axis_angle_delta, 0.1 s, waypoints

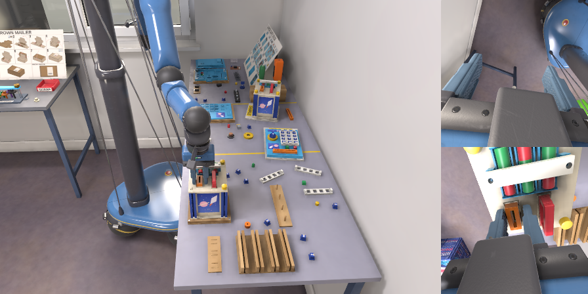R 111 -677 153, 0 0 -100, 97 -26 0, 27. L 80 509 194, 0 0 -100, 0 -100 0, 94. Base. Camera -50 -1412 846, 24 76 -60, 95 -30 0

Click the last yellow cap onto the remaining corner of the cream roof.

right position: 0.0 0.1 1.2; rotation: -0.41 0.44 0.80 0.7; gripper: 3.2
left position: 0.0 0.1 -0.1; rotation: -0.89 0.40 -0.22 0.2
base: 0.0 0.0 0.0
